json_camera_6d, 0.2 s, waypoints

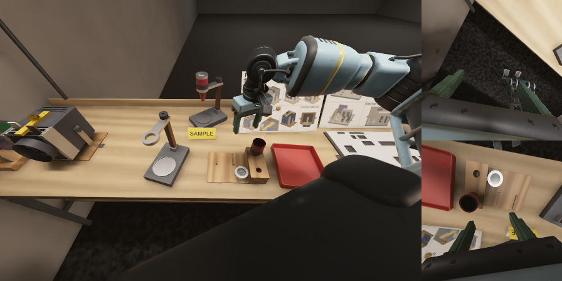R 126 -47 501, 1 66 75, -93 28 -24, 70. L -552 109 174, 0 66 75, 92 -29 25, 110. Base. Head -22 48. Camera 1345, 0 -66 -75
{"right": {"position": [0.126, -0.047, 0.501], "rotation": [0.363, 0.695, -0.620, -0.932, 0.276, -0.237], "gripper": 0.070}, "left": {"position": [-0.552, 0.109, 0.174], "rotation": [-0.382, -0.693, 0.611, 0.924, -0.289, 0.251], "gripper": 0.110}, "base": [0.000, 0.000, 0.000], "head": [-0.393, 0.846]}

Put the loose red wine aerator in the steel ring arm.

{"right": {"position": [0.186, -0.015, 0.527], "rotation": [0.463, 0.660, -0.592, -0.886, 0.354, -0.299], "gripper": 0.070}, "left": {"position": [-0.552, 0.108, 0.174], "rotation": [-0.384, -0.693, 0.611, 0.924, -0.287, 0.254], "gripper": 0.110}, "base": [-0.001, 0.000, 0.000], "head": [-0.391, 0.846]}
